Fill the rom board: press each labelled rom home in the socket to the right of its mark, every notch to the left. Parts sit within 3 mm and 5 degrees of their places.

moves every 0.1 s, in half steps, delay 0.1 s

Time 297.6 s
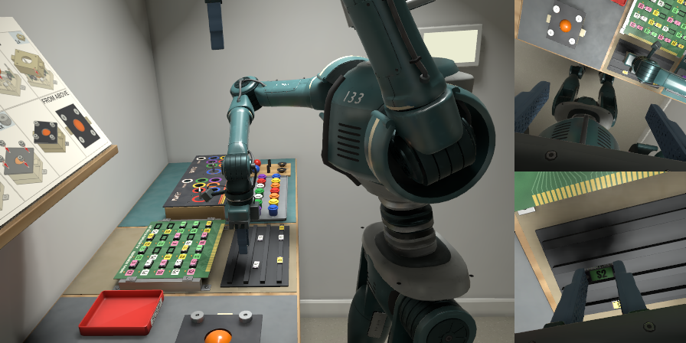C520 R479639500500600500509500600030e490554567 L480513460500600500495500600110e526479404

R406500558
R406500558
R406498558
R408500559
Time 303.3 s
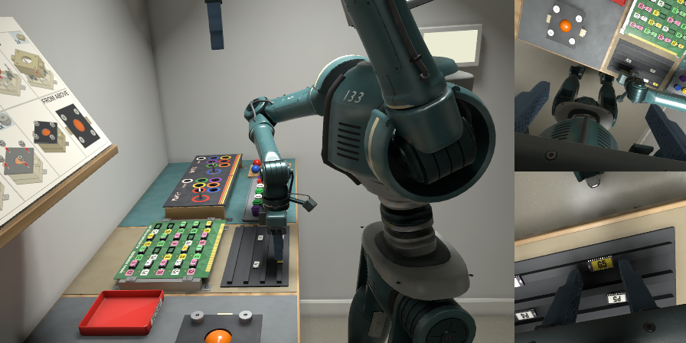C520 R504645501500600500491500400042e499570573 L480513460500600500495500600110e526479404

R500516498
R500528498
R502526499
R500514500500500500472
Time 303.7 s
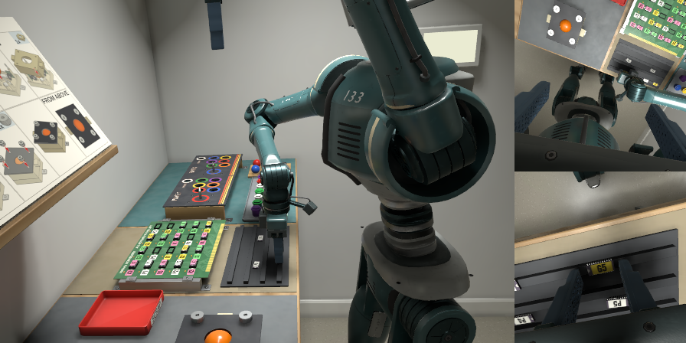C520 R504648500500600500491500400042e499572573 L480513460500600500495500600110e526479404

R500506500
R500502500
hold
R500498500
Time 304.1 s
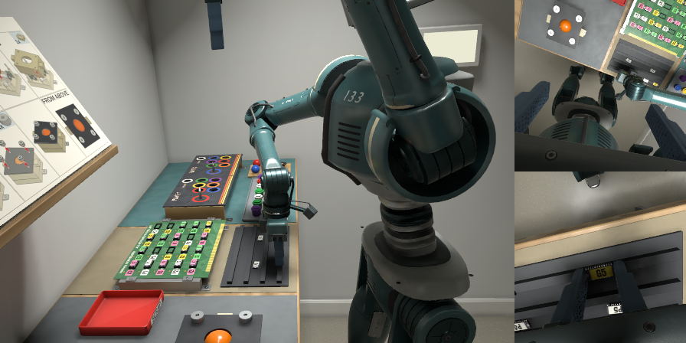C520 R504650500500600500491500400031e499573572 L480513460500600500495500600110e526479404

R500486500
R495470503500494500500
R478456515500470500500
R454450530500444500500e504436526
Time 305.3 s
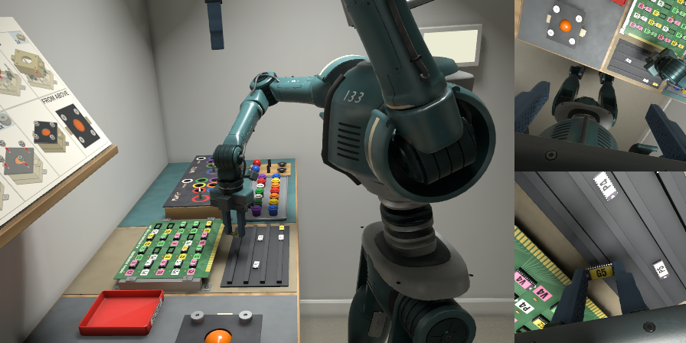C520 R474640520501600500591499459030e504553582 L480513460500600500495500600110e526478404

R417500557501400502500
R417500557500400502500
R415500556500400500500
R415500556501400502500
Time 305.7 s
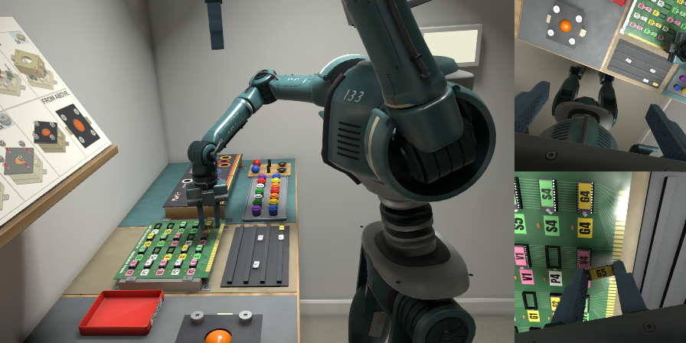C520 R456640533500600500596500529030e503551581 L480513460500600500495500600110e526478404

R415500556501400502500e474500478
R416502558501402502500
R412502560501406502500
R427510551500420500500
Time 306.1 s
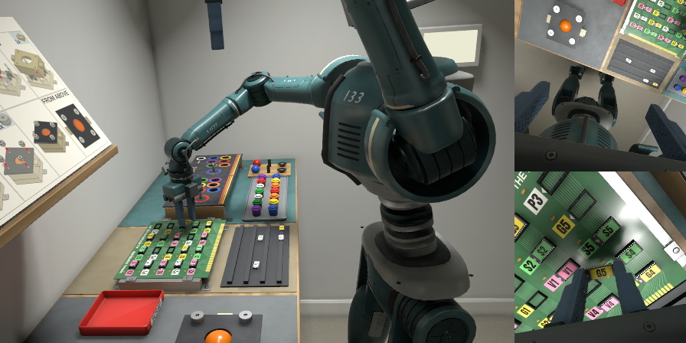C520 R438640544500600500554500584030e498552576 L480513460500600500495500600110e526479404

R444518538502436500500
R468516523501458502500
R488508509
hold
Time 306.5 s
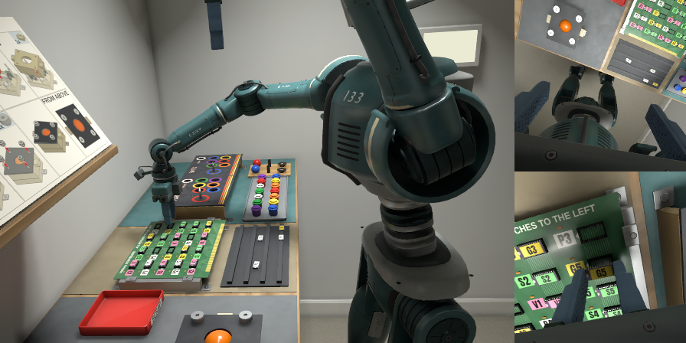C520 R425642552500600500510500599030e492557570 L480513460500600500495500600110e526479404

R500500500
R500500500
R500506500
R502512500
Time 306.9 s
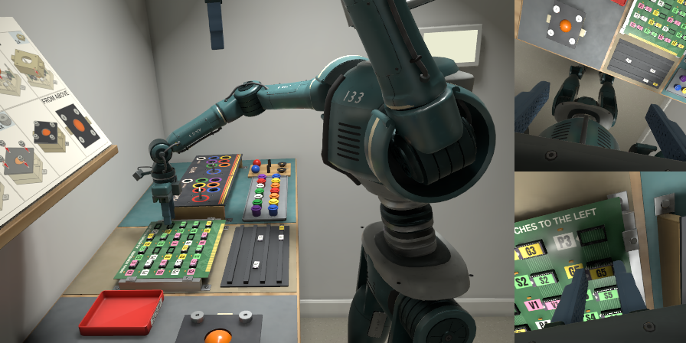C520 R425643553500600500509500600030e492557570 L480513460500600500495500600110e526479404

R502516500502500499500
R500516500
R500518500
R500526500
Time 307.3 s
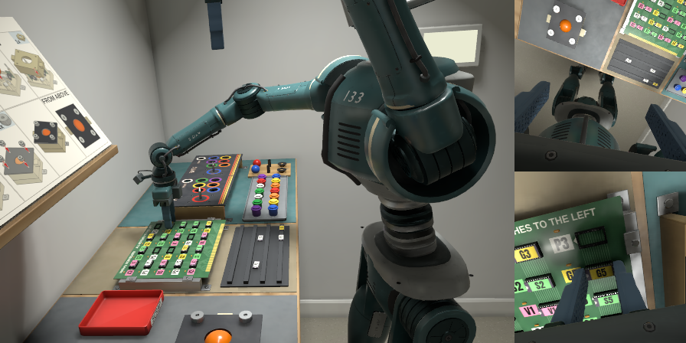C520 R425645553500600501509499600030e492559569 L480513460500600500495500600110e526479404

R500530500
hold
R500516500
R500500500
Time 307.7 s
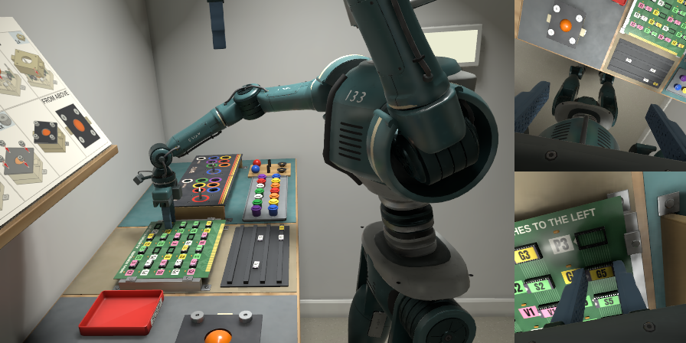C520 R425646553500600501509499600031e491559568 L481513460500600500495500600110e526479404

R500494500
hold
hold
hold
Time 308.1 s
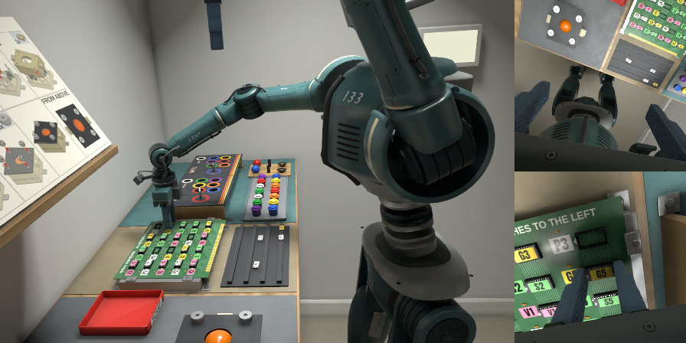C520 R425646553501600501509499600030e492559569 L480513460500600500495500600110e526479404

R500494500500500500512
hold
hold
hold
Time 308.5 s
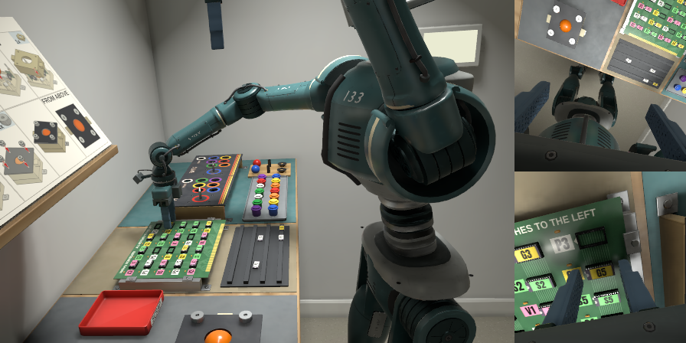C520 R425645553500600501509499600042e492559569 L480513460500600500495500600110e526479404

hold
R500492500
R502480499
R527476492
R561484484
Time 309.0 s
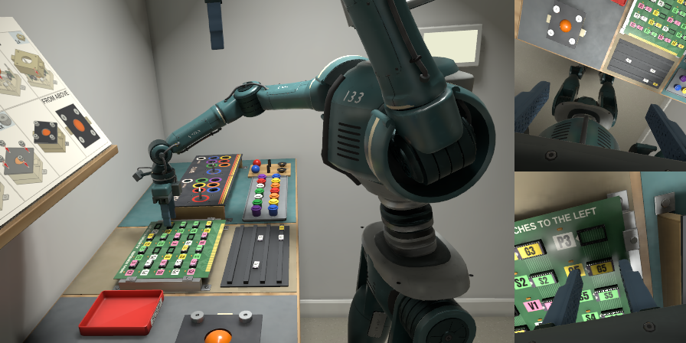C520 R426642552500600501509499600042e492557569 L480513460500600500495500600110e526479404

R590492476e551474555
R601496472e554476552
R608498470498500500500e555480548
R608500468e554490541
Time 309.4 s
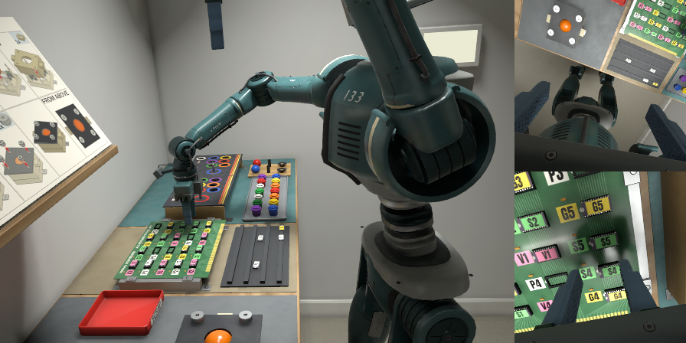C520 R444640548500600501509499600042e501552580 L480513460500600500495500600110e526478404

R608502468
R608502470
R608502470
R610502468
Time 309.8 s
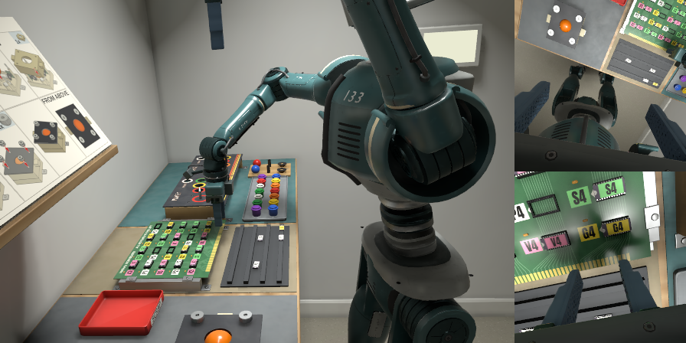C520 R467640541500600500509500600042e513551588 L480513460500600500495500600110e526479404

R608500468
R608502470
R608506470
R606510469
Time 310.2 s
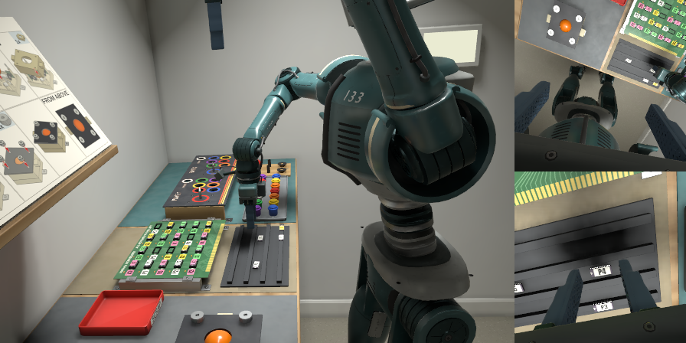C520 R490641535500600500509500600042e523552593 L480513460500600500495500600110e526479404

R588518475
R563526484
R533522491
R514512495
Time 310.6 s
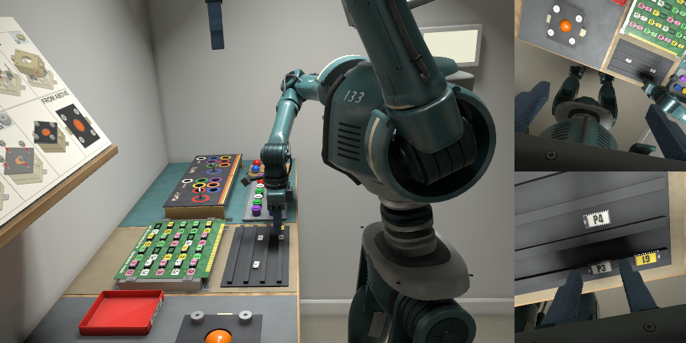C520 R506644531500600500509500600042e528555594 L480513460500600500495500600110e526479404

hold
hold
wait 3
R498500501
hold
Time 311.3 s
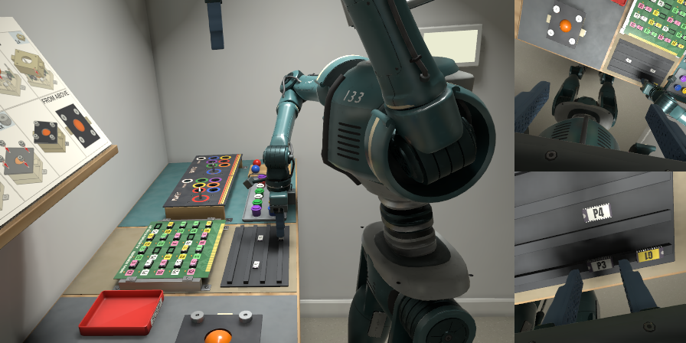C520 R507645530500600500509500600042e527556594 L480513460500600500495500600110e526479404

hold
hold
R500516500
R500528498
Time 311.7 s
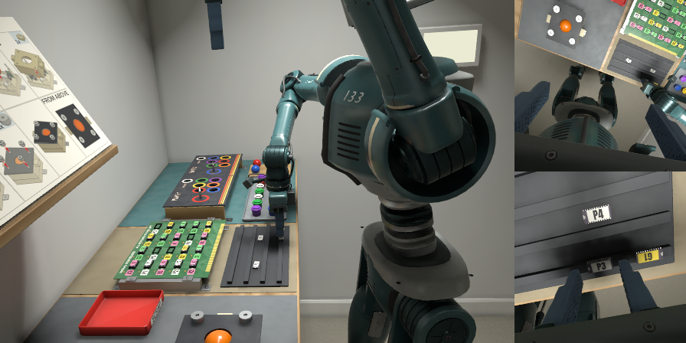C520 R506645530500600500509500600042e527556594 L480513460500600500495500600110e526479404

R502526499
R500516500
hold
R500502500
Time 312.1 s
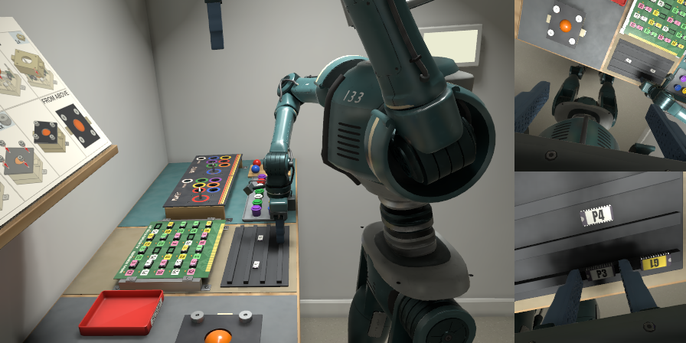C520 R506650530500600500509500600042e525557593 L480513460500600500495500600110e526479404

hold
R502500500500500500472
hold
R500500500
hold
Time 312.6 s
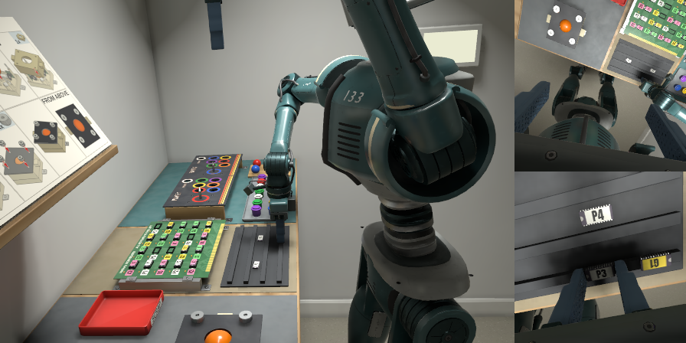C520 R507650530500600500509500600031e525557593 L480513460500600500495500600110e526479404

hold
hold
R500492500
R500478500
R487462503
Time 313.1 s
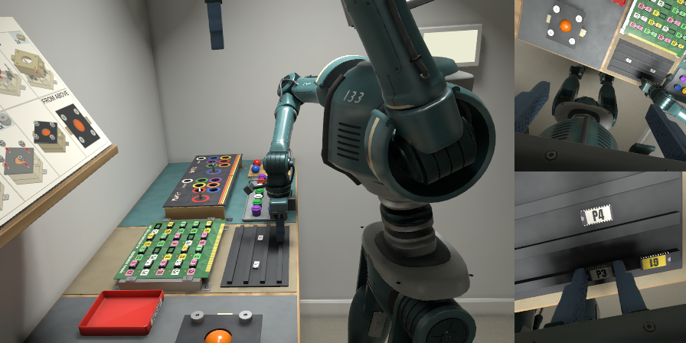C520 R507649530500600500509500600030e525557593 L480513460500600500495500600110e526479404

R461450509
R432456519
R408472526
R395488527
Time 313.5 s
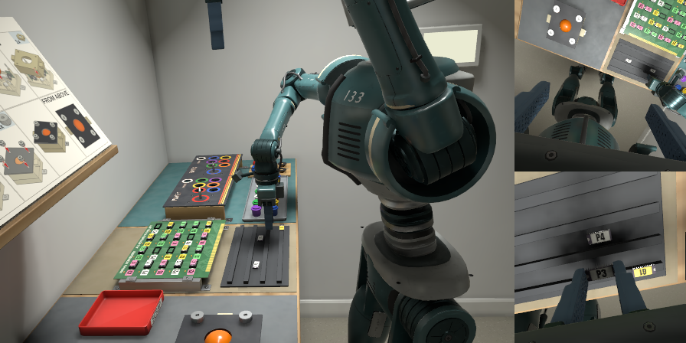C520 R497640533500600500509500600030e528554594 L480513460500600500495500600110e526479404

R391496528
R391498528
R391500528e450492478
R393500528e447494473
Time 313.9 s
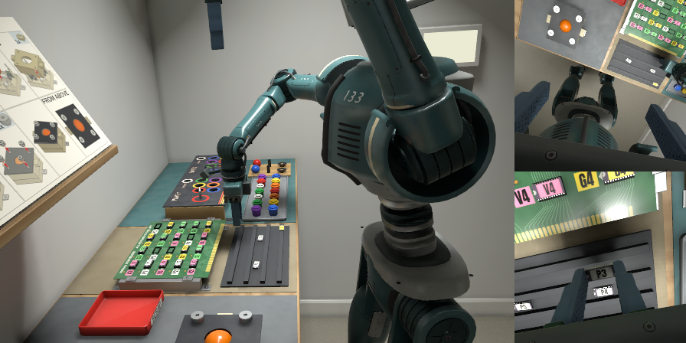C520 R474639539501600500509500600030e520553591 L480513460500600500495500600110e526479404

R393498528e449498472
R391498528500500502500e448504467
R393500528e445502462
R392500530
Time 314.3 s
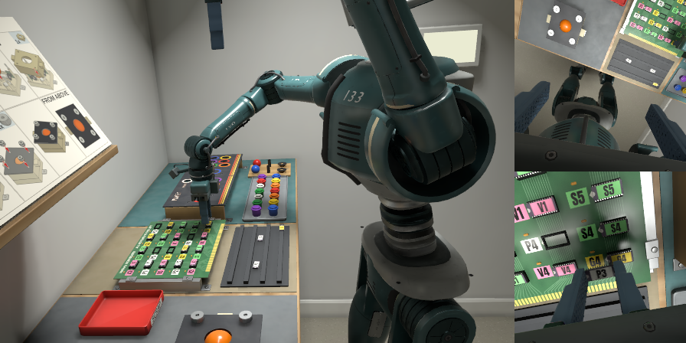C520 R451639544501600500509500600030e508553585 L480513460500600500495500600110e526478404

R392500530
R392500530
R392506530
R405510527
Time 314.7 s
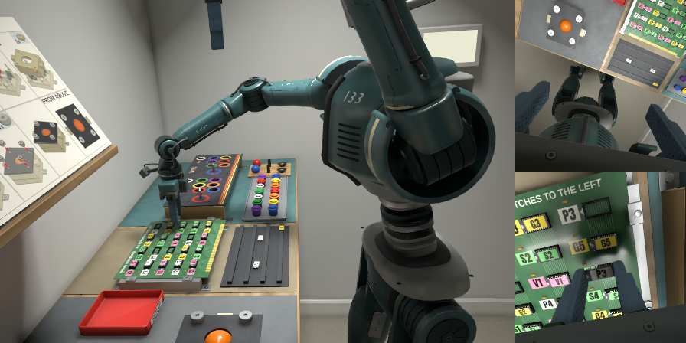C520 R429640550501600500508500600030e496555574 L480513460500600500495500600110e526479404

R428518520
R456518514
hold
hold
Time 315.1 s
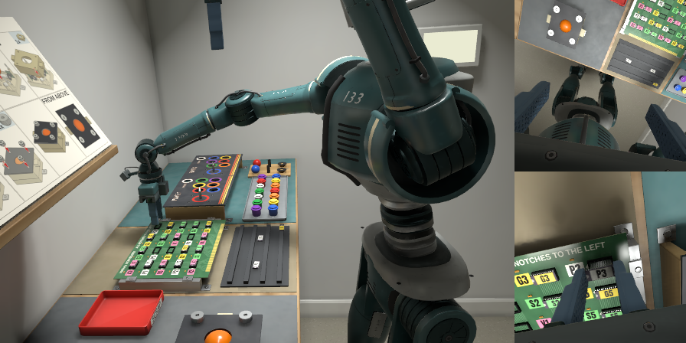C520 R415643553500600500509500600030e486561560 L480513460500600500495500600110e526479404

hold
hold
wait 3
R502508500
R502516500
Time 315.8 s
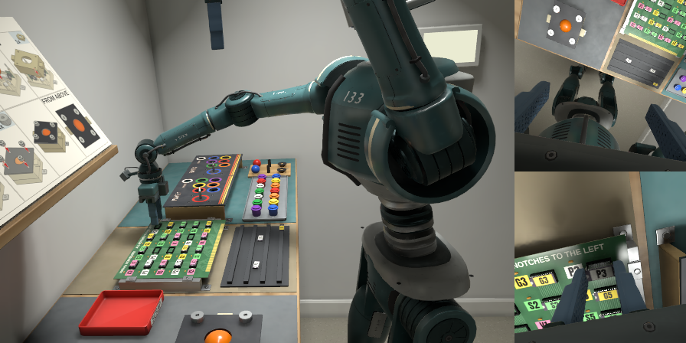C520 R415643554500600500509500600030e486562560 L480513460500600500495500600110e526479404

R500518498
R499516498
R500520502502500500500
R501528502
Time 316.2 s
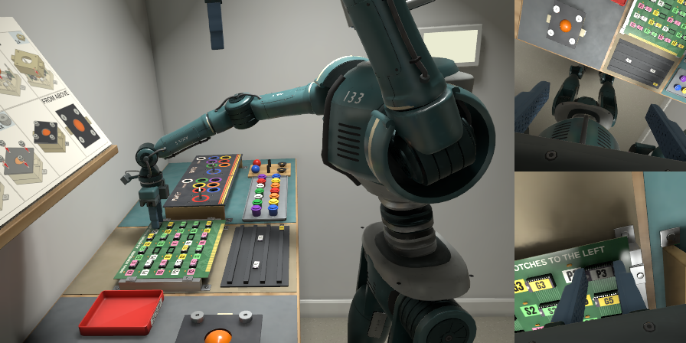C520 R415645553500600500509500600030e486563559 L480513460500600500495500600110e526479404

R501530502
R502526500
R502512500
R502498500
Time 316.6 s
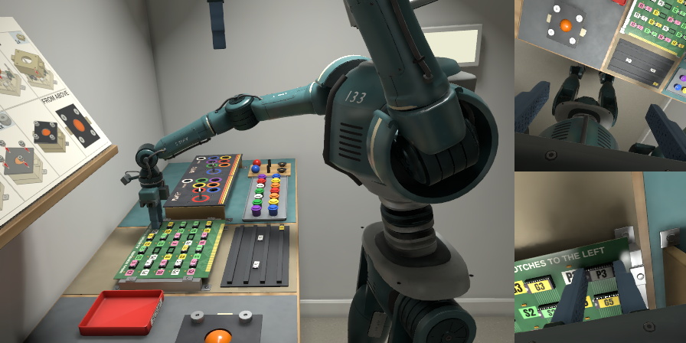C520 R415646553500600501509499600031e485564557 L481513459500600500495500600110e526479404

R502494500
hold
hold
hold
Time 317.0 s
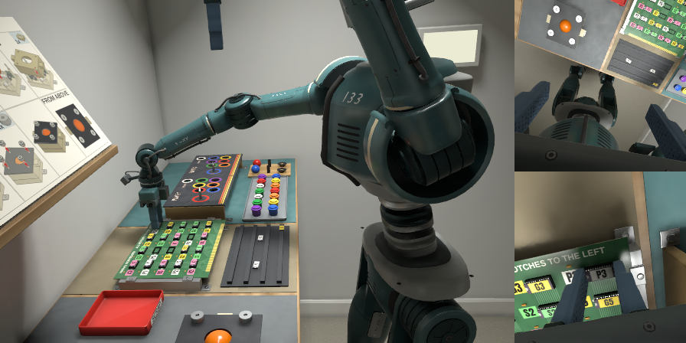C520 R415646553500600501509499600030e486563559 L480513460500600500495500600110e526479404

R502494500498500500512
hold
hold
hold
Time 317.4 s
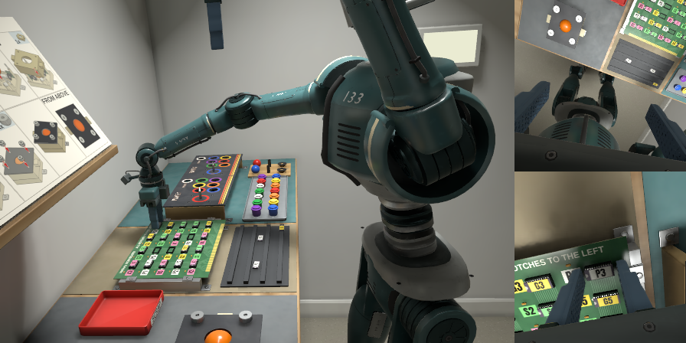C520 R416645554500600500509500600042e486563559 L480513460500600500495500600110e526479404

R498500500
R498490500
R506478499500504500500
R536476496500528500500
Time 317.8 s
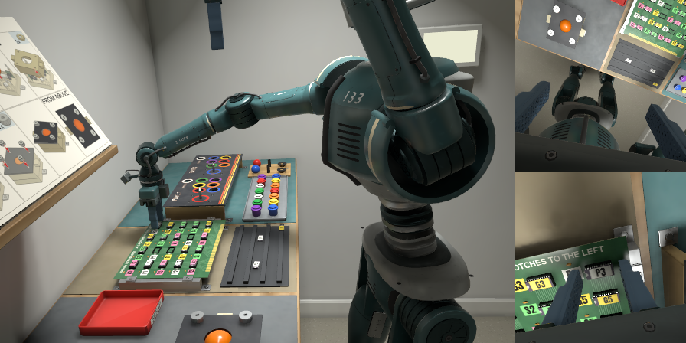C520 R415644554500600500509500600042e486563559 L480513460500600500495500600110e526479404

R571484494500556500500
R594492491500582500500e561462582
R601498491499596498500e562466570
R605500490499606498500
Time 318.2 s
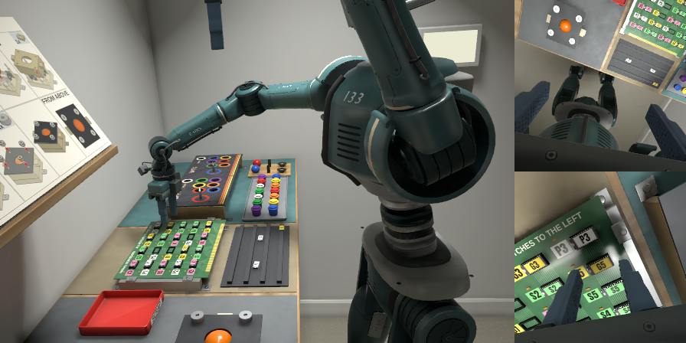C520 R428641553499600501542500591042e495556573 L480513460500600500495500600110e526479404

R608500488499610498500
R609502489499608498500
R608500488499608498500
R608500488499610498500
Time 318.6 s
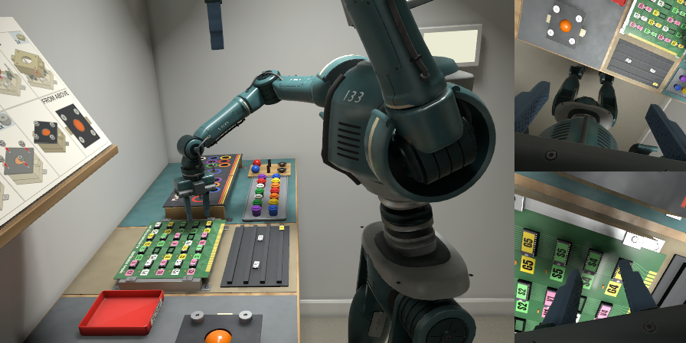C520 R450640551500600500593500536042e508552585 L480513460500600500495500600110e526478404

R607502490499610498500
R607502490500608498500
R607502490500610498500
R608502488498610500500
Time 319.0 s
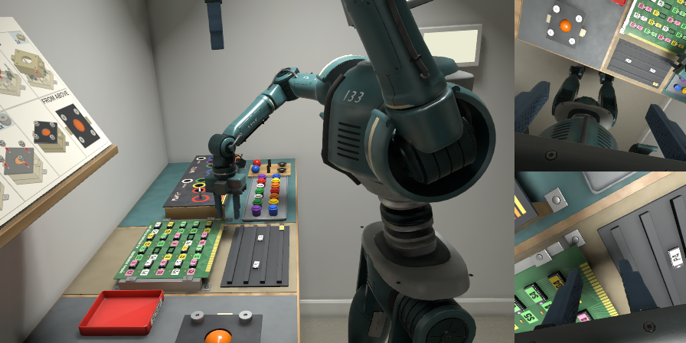C520 R473640549500600500591500459042e524552593 L480513460500600500495500600110e526478404

R608502488498608500500
R607506490500604498500
R603512491500598498500
R582520492500582498500
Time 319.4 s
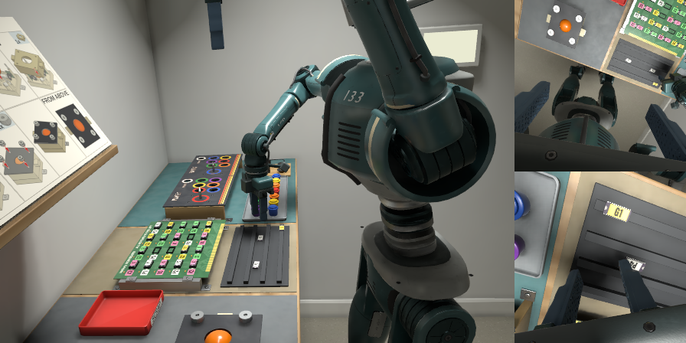C520 R495641547500600500537500407042e539552598 L480513460500600500495500600110e526478404

R555526494498560500500
R528522496498534500500
hold
hold
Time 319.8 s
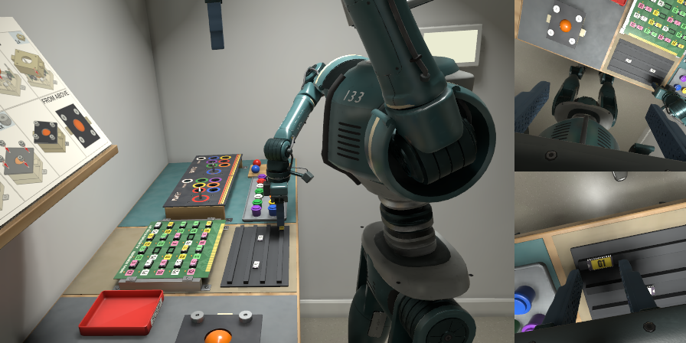C520 R508645545500600499492499400042e546552598 L480513460500600500495500600110e526478404

hold
R500500500
hold
R502512500500502500500
R502526500
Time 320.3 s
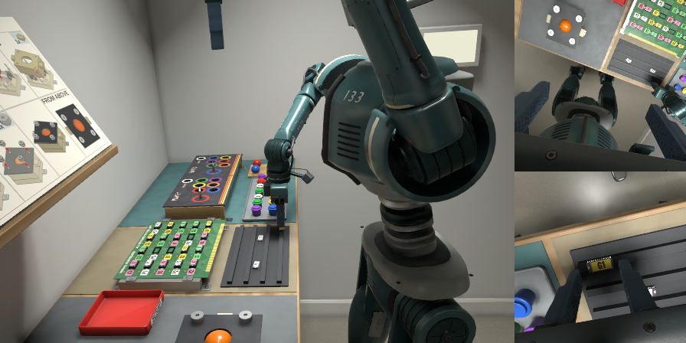C520 R508646545500600499492499400042e546552598 L480513460500600500495500600110e526478404

R500526500
R500518500500500500472
hold
hold
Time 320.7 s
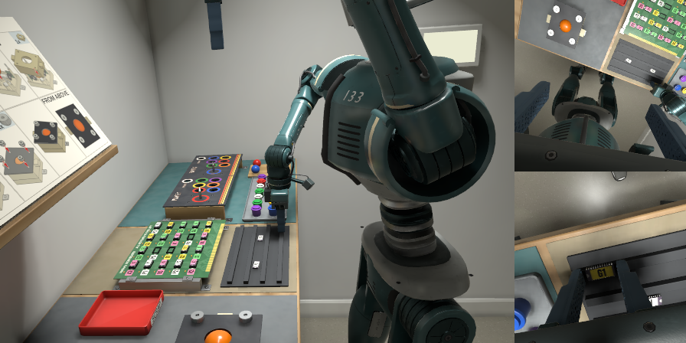C520 R508650545500600499491499400033e543553598 L480513460500600500495500600110e526478404

R500500500
R500498500
R500488500
R498472500500498500500
R481458493500474500500
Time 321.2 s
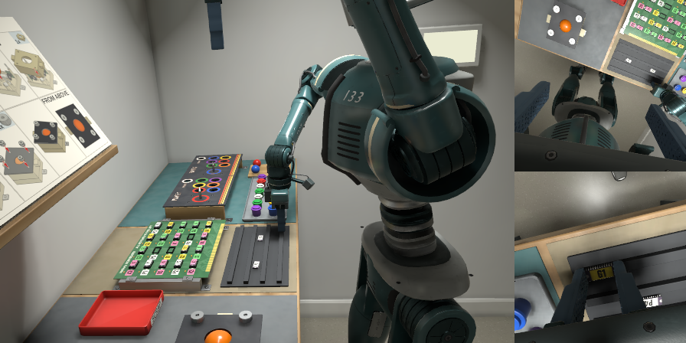C520 R508649545500600499491499400030e543553598 L480513460500600500495500600110e526478404

R459452484502446500500
R434462474502420500500
R419478469500402500500
R411490467500394500500e408508479
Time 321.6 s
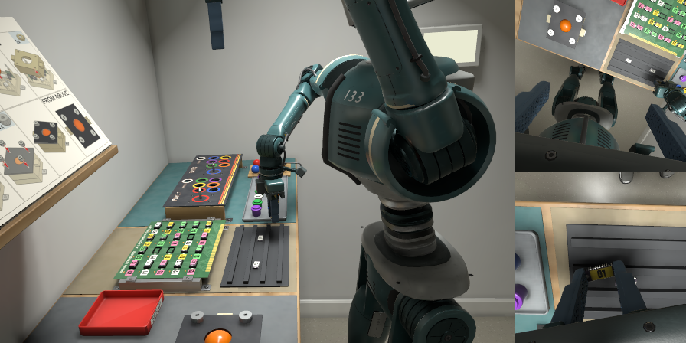C520 R500641542500600500525500403030e540553598 L480513460500600500495500600110e526478404

R407496466500390500500e404502471
R407498466500392502500e409498466
R410500464500392502500
R411500467500392502500
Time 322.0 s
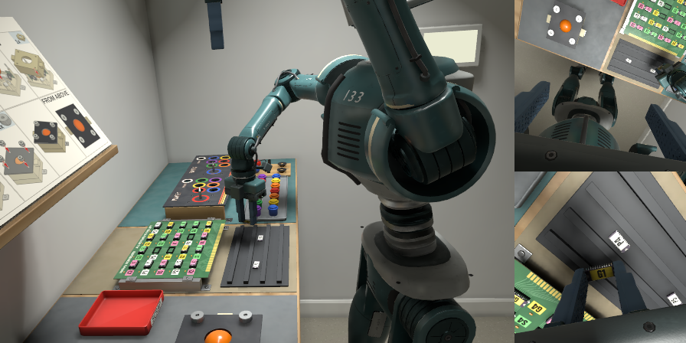C520 R481639535500600500586500449030e521554592 L480513460500600500495500600110e526478404

R409500466500390500500
R409500466500390502500
R410500464500390502500e434496450
R409498466500390502500e435496444
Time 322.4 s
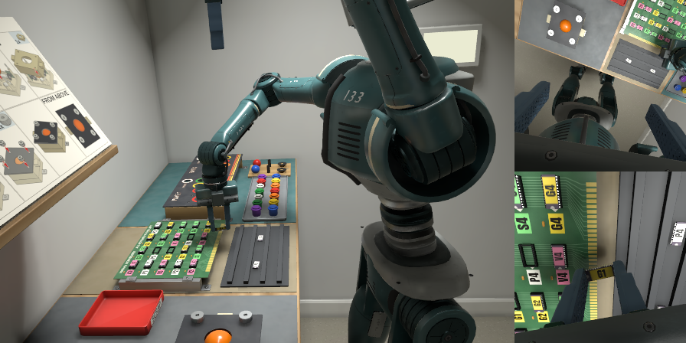C520 R463640528501600500597499524030e505554582 L480513460500600500495500600110e526478404

R407498466501392502500e436500438
R409504466500396502500e441506435
R413506467500402502500
R430512473500418502500
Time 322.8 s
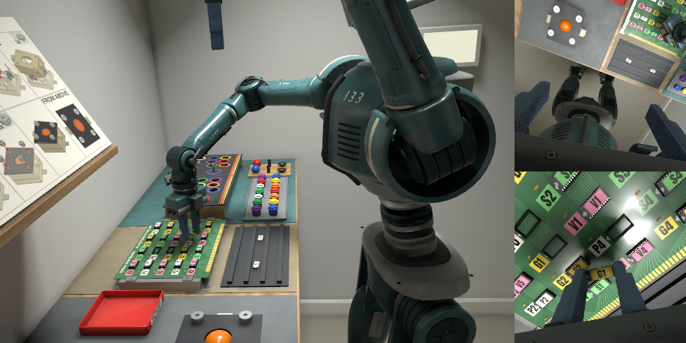C520 R443640520501600500552500585030e492554569 L480513460500600500495500600110e526479404

R451518482501440502500
R473514492500466502500
R490504498500486502500
R498500501
